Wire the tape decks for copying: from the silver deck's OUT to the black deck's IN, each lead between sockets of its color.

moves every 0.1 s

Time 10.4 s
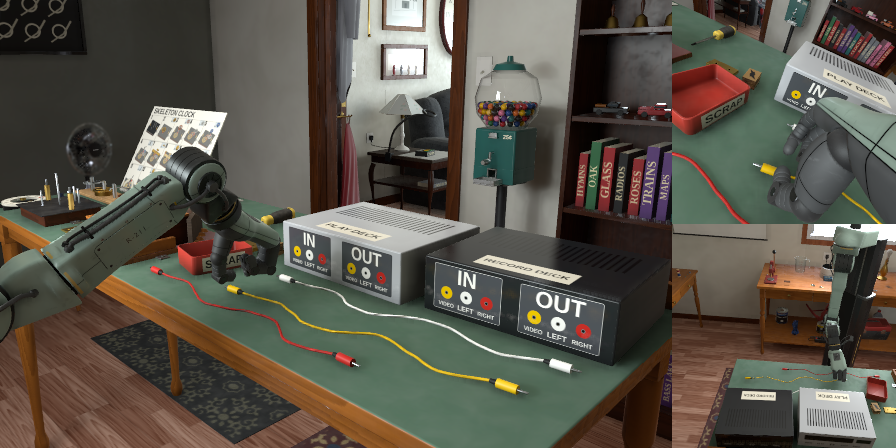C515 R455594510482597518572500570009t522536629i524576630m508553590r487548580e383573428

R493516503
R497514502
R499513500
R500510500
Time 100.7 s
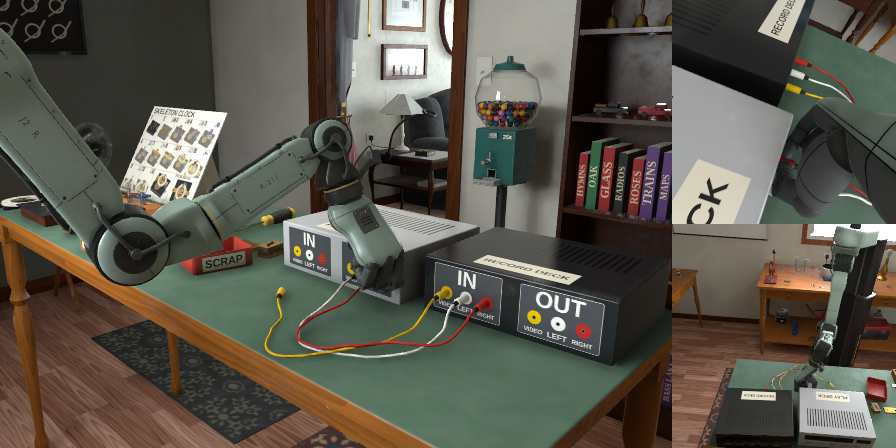C515 R515592499497591540559534427000t521544628i525567631m508554576r486551567e426560454

Rt500499500i500501500
R500501502
Rt500499499
Ri500500499
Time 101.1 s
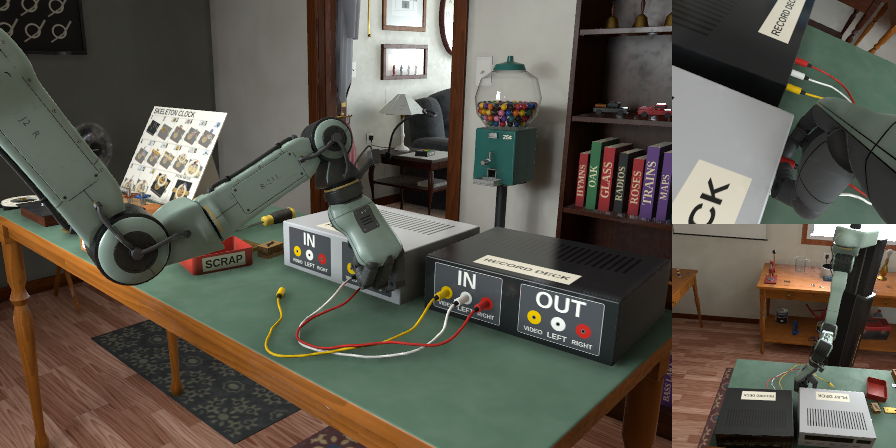C515 R515592499497591540559534427000t521542628i524569631m508554576r486551567e426560454

Rt500496500i499503500
Rt501492500i499508499m500499506r500498505
Rt501494500i499509499m500498509r500497507
Rt501498500i500505499m500498509r500497508
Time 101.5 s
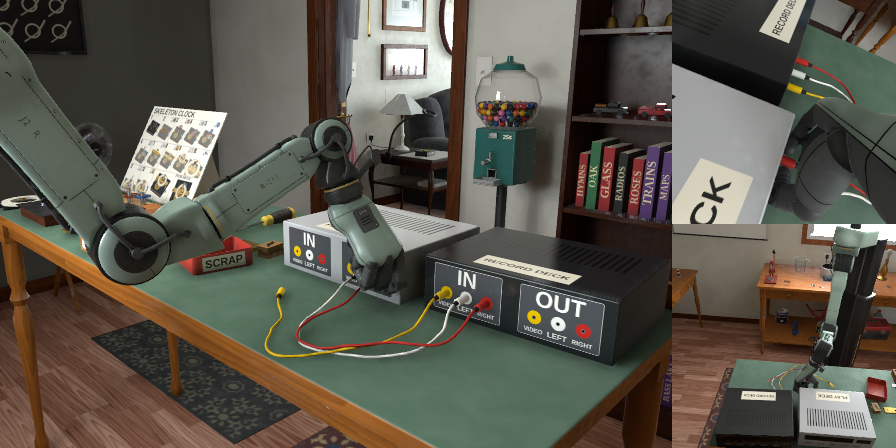C515 R515592500497591540559534427010t522536628i523577630m508552583r487549573e426560454

R500499499i500501500m500500507r500499507
R499495496t500501501i500498501m500501505r500500505
R497489493
R493483491499498499500i500499500r500500502
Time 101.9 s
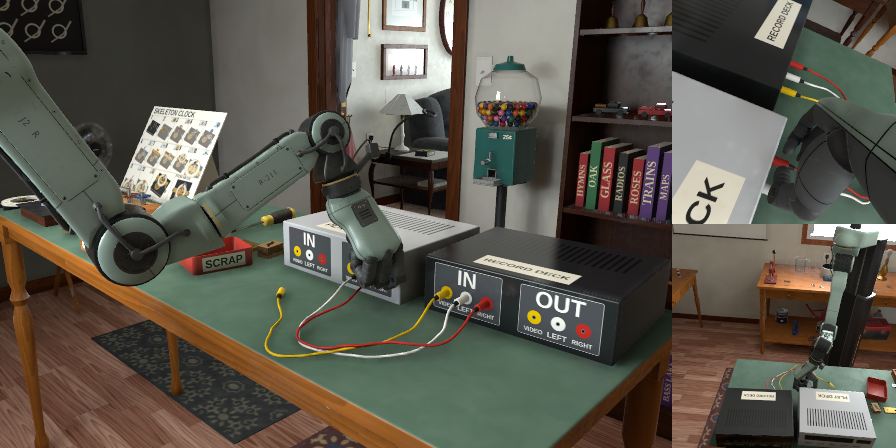C515 R514588498497592540559534427009t522537629i523576631m508553589r486548579e426560454

R486481492498494498500
R476483494498490496500
R467487497497485493500
R459494503496480491500
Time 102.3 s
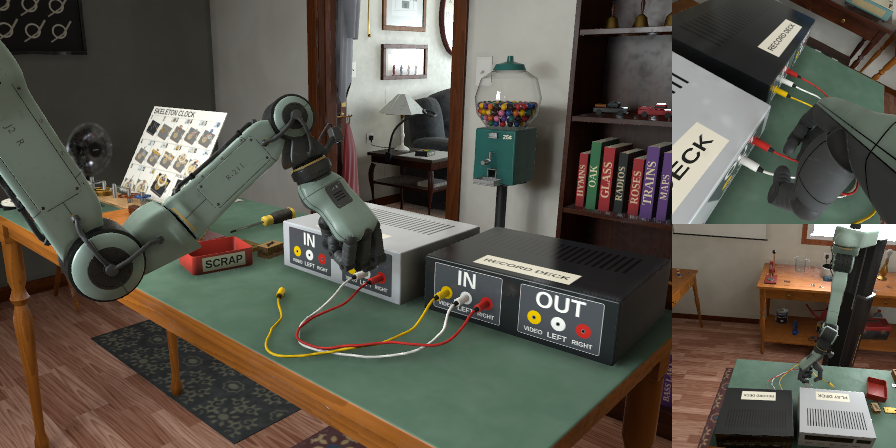C515 R502580495498593536575525438008t522537629i524576630m508553589r487548580e418565451

R455499507495478490500
R454502508495477490500
R456505508496478490500
R460510508496480491500
